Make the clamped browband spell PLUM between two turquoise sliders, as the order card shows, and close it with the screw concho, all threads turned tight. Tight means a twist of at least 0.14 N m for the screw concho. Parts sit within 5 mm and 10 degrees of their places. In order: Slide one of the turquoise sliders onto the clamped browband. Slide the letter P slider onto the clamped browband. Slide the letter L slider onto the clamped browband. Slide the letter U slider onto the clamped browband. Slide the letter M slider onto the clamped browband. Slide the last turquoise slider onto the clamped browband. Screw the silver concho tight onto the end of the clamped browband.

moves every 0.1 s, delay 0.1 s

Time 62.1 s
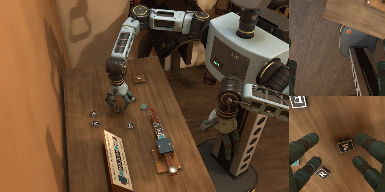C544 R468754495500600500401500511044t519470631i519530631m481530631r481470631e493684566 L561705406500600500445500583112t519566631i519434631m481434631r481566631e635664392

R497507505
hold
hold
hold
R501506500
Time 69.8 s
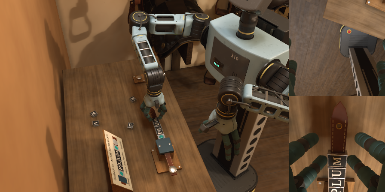C544 R507752480500600500594500535048t519468631i519532631m481523634r481477634e492682557 L561706406500600500445500583112t519566631i519434631m481434631r481566631e635665393

R468495566500450500500t500504500i500497500m500510498r500490498
R468506566500449500500t500504500m500506498r500494498
R475518553501458500500r500498498
R483526536501471501500m500500499
R492522519501484501500
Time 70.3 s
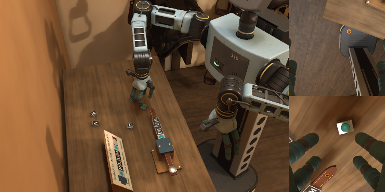C544 R494753505501600500553500585044t519470631i519530631m481531632r481469631e497685581 L561705406500600500445500583112t519566631i519434631m481434631r481566631e635665393

R497512508m500499500r500501500
hold
hold
R501500501
hold
R501504501500501500500
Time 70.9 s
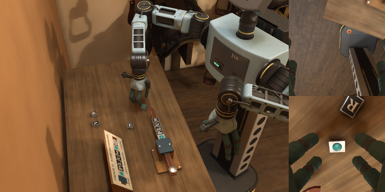C544 R492757508500600500544500590044t519470631i519530631m481530631r481470631e498686582 L561705406500600500445500583112t519566631i519434631m481434631r481566631e635665393

R501510501
R501517501500502500500
R500523501500502500500
R500524501
R501521501
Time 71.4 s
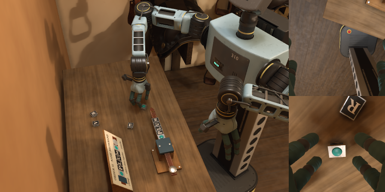C544 R492762508500600500546500589044t519470631i519530631m481530631r481470631e497688582 L561705406500600500445500583112t519566631i519434631m481434631r481566631e635665393

R501515501
hold
hold
hold
hold
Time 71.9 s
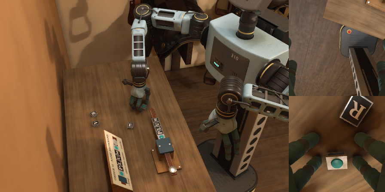C544 R492768508500600500547500589044t519470631i519530631m481530631r481470631e497690581 L561705406500600500445500583112t519566631i519434631m481434631r481566631e635665393

Rm500490500r500509501
Rm500491501r500508501
Rm500491501r500509501
Rm500490500r500510500
Rm500489499r500511499
Rm500488498r500512498
hold
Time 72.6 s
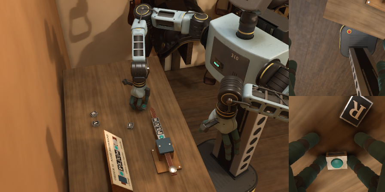C544 R492768508500600500547500589044t519470631i519530631m481521633r481479633e497690581 L561705406500600500445500583112t519566631i519434631m481434631r481566631e635665393

Rr500512497
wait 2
R503489501500506500500e500494502
R506477502500514500500e503490504
R511471503500529500500e503490506
R516472504500542500500e504492507
R520478502500551500500e503494506
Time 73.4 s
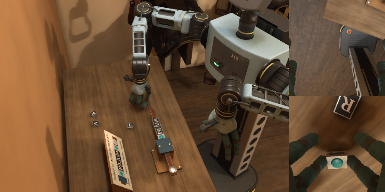C544 R493763508500600500559500580044t519470631i519530631m481521634r481479633e498688582 L560705406500600500445500583112t519566631i519434631m481434631r481566631e635665393

R522484498500552500500
R520489490500545500500
R516492484500534500500
R511495486500520499500
hold
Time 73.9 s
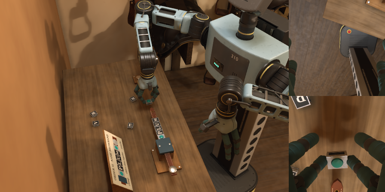C544 R502755506499600500598501522044t519470631i519530631m481521634r481479633e497686580 L561705406500600500445500583112t519566631i519434631m481434631r481566631e634665393

hold
hold
hold
hold
R501500497500499500500
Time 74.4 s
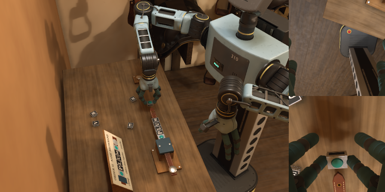C544 R503755504500600500599500517044t519470631i519530631m481521634r481479633e497686579 L561705406500600500445500583112t519566631i519434631m481434631r481566631e634665393

R501500494
R502500492500498500500
R502500492
R502500493
R502499493
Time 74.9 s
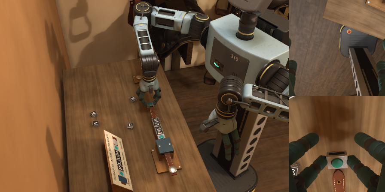C544 R503755502500600500598500519044t519470631i519530631m481521634r481479633e495686576 L561705406500600500445500583112t519566631i519434631m481434631r481566631e634665393

R503499492
R503500491
R504500489
R504500484
R507500471
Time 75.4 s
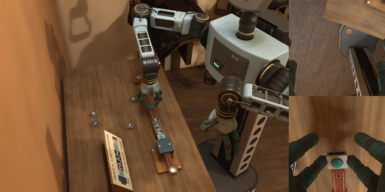C544 R504755497500600500598499519044t519470631i519530631m481521634r481479633e494685571 L561705406500600500445500583112t519566631i519434631m481434631r481566631e634665393

R509500460
R509500461
R507500471
R505499485
hold
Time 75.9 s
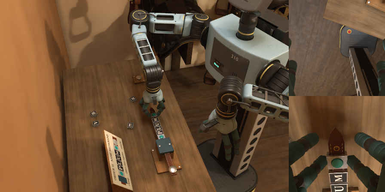C544 R507755484501600501598499519044t519470631i519530631m481521634r481479633e492686558 L561705406500600500445500583112t519566631i519434631m481434631r481566631e634665393

R501500500
hold
hold
hold
Rt500498500i500502500m500491498r500509498
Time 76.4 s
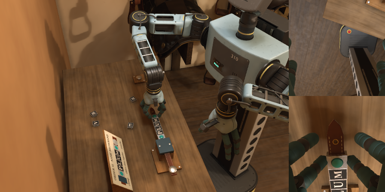C544 R508755483500600500598500519044t519470631i519530631m481521634r481479633e492686556 L561705406500600500445500583112t519566631i519434631m481434631r481566631e635666393

Rt500490502i500510502m500505501r500495501
Rt500477502i500523502m500525502r500475502
Rt500473501i500530501m500540499r500460499
Rt500476498i500527498m500539496r500461496
Rt500485497r500474495
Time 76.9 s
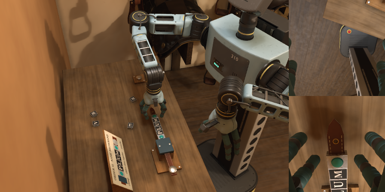C544 R508756483500600500598500519093t519445634i519554634m481548636r481453636e492686556 L561705406500600500445500583112t519566631i519434631m481434631r481566631e635666393

hold
hold
Rt500499500
R499495503500497501500t500512500i500488500m500489500r500512500
R498489508500492501500i500488500r500512500
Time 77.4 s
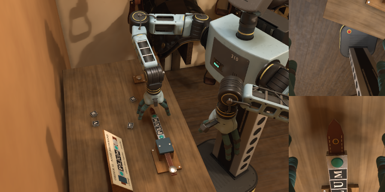C544 R508755483500600500598500519112t519434631i519565631m481566631r481434631e492686556 L561705406500600500445500583112t519566631i519434631m481434631r481566631e635666393

R495484515501482501500t500511500i500489500m500489500r500511500e502489513
R492484523502472500500t500511499i500490499m500490499r500510499
R488487530502462501500t500512496i500490499m500490499r500511499
R487490534503456501500t500512492i500489495m500489496r500511495
R486493536503453502500t500518482i500488487m500488488r500513487
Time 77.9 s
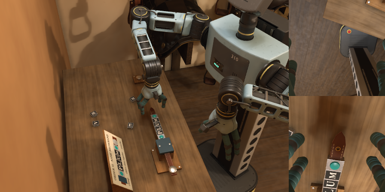C544 R505750489499600501588500547078t519454630i519549631m481549631r481451631e493683563 L561705406500600500445500583112t519566631i519434631m481434631r481566631e635666393

R487495536503451503500i500483482m500483482r500516482
R488497536502451503500t500511488i500486485m500486484r500514485
R489498535502451503500t500508493i500490489m500489488r500510489e513501535
R490499535502451503500t500507496i500491493m500491493r500509493e516500538
R491499535501450503500t500502498i500493496m500493496r500507496
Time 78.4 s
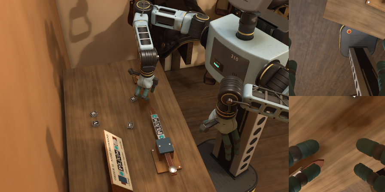C544 R498748506493600501529501596035t519476610i519527612m481527612r481473612e498683582 L561705406500600500445500583112t519566631i519434631m481434631r481566631e635665393

R493499535500450503500t500502500i500498498m500498498r500502498
R494498534500451503500i500497499m500497499r500502499
R495498535500451504500t500502499i500497498m500497498r500503498
R495498535499451504500t500501500i500499500m500499500r500501500
R496499536499451503500i500499500m500499500r500501500
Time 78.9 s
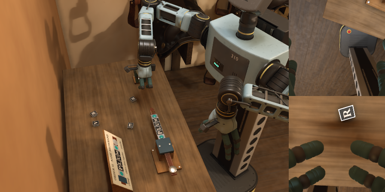C544 R494748519490599495463501593026t519479609i519522609m481522609r481478609e507686597 L561705406500600500445500583112t519566631i519434631m481434631r481566631e635665393

R497499537499451503500
R498499538498450502500
R498500538498450502500
R498503539498450502500
R499507540497451502500e538509517
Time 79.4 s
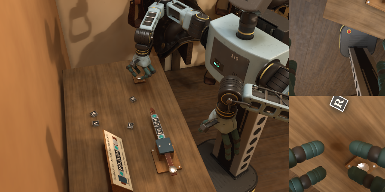C544 R492747536494599485407501538025t519479609i519521609m481521609r481479609e528692615 L561705406500600500445500583112t519566631i519434631m481434631r481566631e634665393

R499513539497453501500e533510513
R499521537497456500500
R500527530498464500500
R500529520499476500500
R500523510
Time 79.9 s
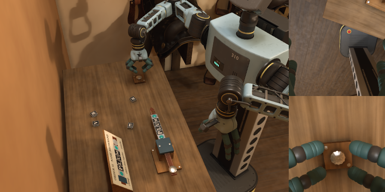C544 R491755551506598479403500475025t519479609i519521609m481521609r481479609e538694620 L561705406500600500445500583112t519566631i519434631m481434631r481566631e634665392

R501513504501495500500
hold
hold
hold
hold
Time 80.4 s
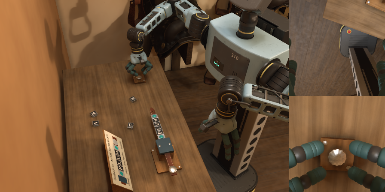C544 R491760553507598481405501469025t519479609i519521609m481521609r481479609e538694619 L561705406500600500445500583112t519566631i519434631m481434631r481566631e634665393

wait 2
R501505499
R501511499
R501517499
R501519499
R501518499
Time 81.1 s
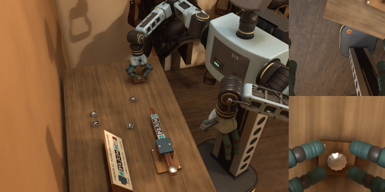C544 R491765552507598481405501469025t519479609i519521609m481521609r481479609e536693619 L560705406500600500445500583112t519566631i519434631m481434631r481566631e634665393

R501514500
R501509500500500501500
hold
hold
hold
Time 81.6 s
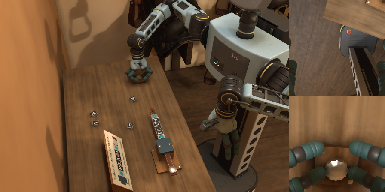C544 R491769552507598481405500469025t519479609i519521609m481521609r481479609e535693618 L561705406500600500445500583112t519566631i519434631m481434631r481566631e634665393

Rt500505500i500495500m500495500r500505500
hold
Rt500505500i500495500m500495500
Rt500502499i500497499m500497499r500503499
R502500500t500505497i500493496m500492496r500508496
Rt500507495i500490493m500488492r500512492
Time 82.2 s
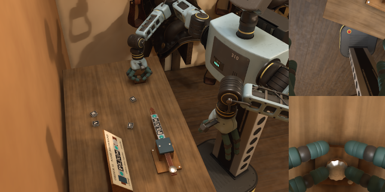C544 R491769552506598481405500469014t519485609i519516609m481517609r481482609e535693618 L561705406500600500445500583112t519566631i519434631m481434631r481566631e634665393

Rt500505497i500492495m500489493r500511493
R501500501t500496503i500504504m500498500r500503500
Rm500497500
Ri500507505
Rr500504500
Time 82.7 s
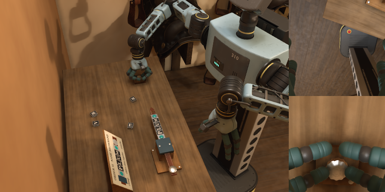C544 R491769552506598481405500469009t519486608i519512607m481517610r481483609e535693619 L561705406500600500445500583112t519566631i519434631m481434631r481566631e634665392

Rm500496499
hold
R501497500m500495498r500505499
R501491500r500505498e504505501
R503484492499496500500m500494498e499504499
R507479478499490500500m500494497
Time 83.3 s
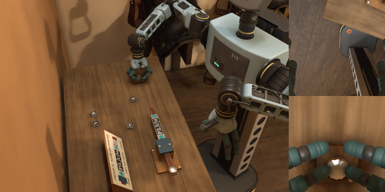C544 R491766552507598481405500468014t519485609i519515609m481517611r481483611e536694619 L560705406500600500445500583112t519566631i519434631m481434631r481566631e634665393

R512478461500482500500r500506496
R516479448500476500500m500493496
R518481440500472500500
R519482436500470500500m500493495r500507495
R519482435499470500500m500492495
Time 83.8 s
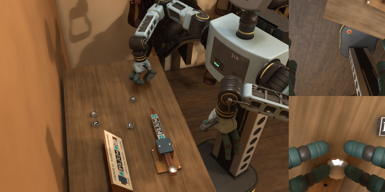C544 R498758531513598484422500438014t519485609i519515609m481517611r481483611e519690609 L560705406500600500445500583112t519566631i519434631m481434631r481566631e634665393

R520483435499470500500m500492494r500507494e446484448
R520483436499469500500r500508494e450482442
R519483436499469499500m500491494r500508494e455481435
R518483437499470499500m500491494e463481432
R517484438499471500500m500491493r500509493e470486431
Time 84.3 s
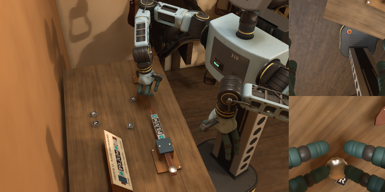C544 R506751506518598491453501412014t519485609i519515609m481517610r481483610e501685590 L561705406500600500445500583112t519566631i519434631m481434631r481566631e634665393

R516485444499473500500e479488436
R514487453499477500500m500490493r500510493
R510491467499484500500m500490493
hold
R502498494m500489492r500511493
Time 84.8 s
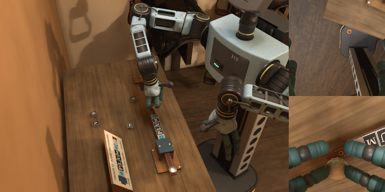C544 R512746486521598498485501401014t519485609i519515609m481517610r481483610e493680563 L561705406500600500445500583112t519566631i519434631m481434631r481566631e635666393

hold
R500499501499500500500r500511492
Rr500512492
Rm500488491
R501501501t500499500i500502500m500490491r500511492
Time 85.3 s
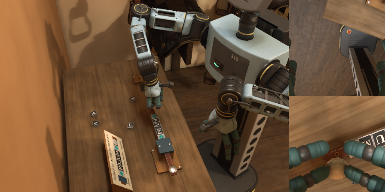C544 R512746485521598497487500401014t519485609i519515609m481517610r481483610e493679562 L561705406500600500445500583112t519566631i519434631m481434631r481566631e635666393

R501506501
R501513500
R501518500r500511491
R501520501
R501518501m500489492
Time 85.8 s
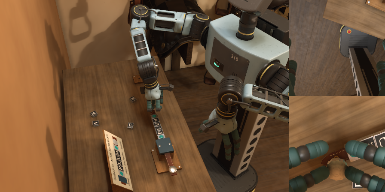C544 R512750485521598497487500401017t519484609i519517609m481517609r481483610e493681561 L561705406500600500445500583112t519566631i519434631m481434631r481566631e635666393

R501514501
R501510501
R501507501m500489493
R501504501
hold
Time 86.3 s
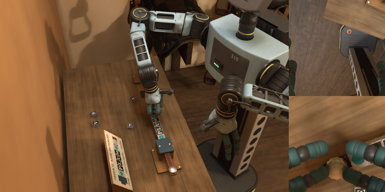C544 R512756485521598497487500401017t519484609i519517609m481512605r481483609e493684561 L561705406500600500445500583112t519566631i519434631m481434631r481566631e635666393

Rm500497499
Rm500506505
Rm500509507r500508495
Rm500511507
R500500497500504500500t500501500i500498500m500508507r500504499
R499500495500511500500m500509508r500504499
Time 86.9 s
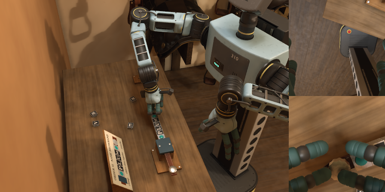C544 R513756486521598497486500401017t519484609i519517609m481510603r481485608e493684561 L561705406500600500445500583112t519566631i519434631m481434631r481566631e634665393

R498500493500526500500m500509509
R497501491500545500500m500510509r500505499e501496504
R495501490500561500500m500511509r500505498
R493502490500569499500m500511509
R490502492499572499500m500512509
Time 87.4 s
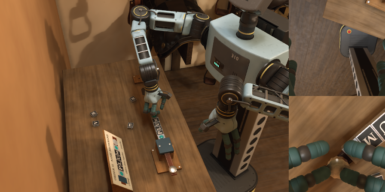C544 R511756483515598487435499424014t519485609i519515609m481512606r481485610e493682563 L561705406500600500445500583112t519566631i519434631m481434631r481566631e634665393

R488503494499572499500m500512509r500505497
R487503497499572499500m500513509e500496500
R486503500499573500500m500513510e500494494
R486503503499573500500m500514510
R488504507499573500500r500502499
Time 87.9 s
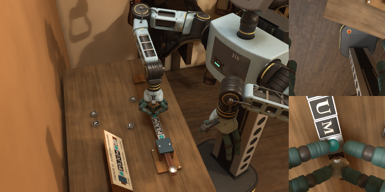C544 R507755480497598480400499510014t519485609i519515609m481513607r481487608e493680563 L561705406500600500445500583112t519566631i519434631m481434631r481566631e634665393

R490504510499573500500r500499501
R492504513499573500500m500514509r500497502
R495505514499573501500r500496502e498501486
R497505515499573501500e499500484
R500505515500573501500
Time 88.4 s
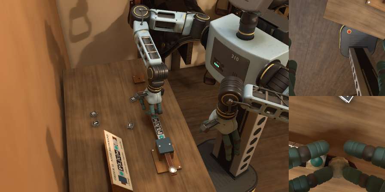C544 R502755483482598493462499592014t519485609i519515609m481515608r481487608e493680558 L561705406500600500445500583112t519566631i519434631m481434631r481566631e634665393

R503505515500573501500m500513509
R506505514500573501500m500514510
R507504512500573502500
R509503511501573501500m500496498
R510502509501573500500m500490493e499505496
